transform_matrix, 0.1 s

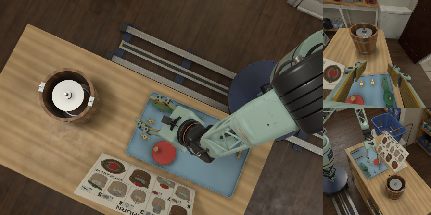R 712 -102 222, 38 -56 -74, -84 -54 -1, 85. Base. Camera 738 70 1506, -6 -13 -99, -93 37 1
matrix: 0.392 -0.840 0.375 0.712 -0.623 -0.543 -0.564 -0.102 0.677 -0.013 -0.736 0.222; gripper: 0.085
base: 0.000 0.000 0.000

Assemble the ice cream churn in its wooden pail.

matrix: 0.363 -0.873 0.325 0.671 -0.649 -0.488 -0.584 -0.079 0.668 0.001 -0.744 0.198
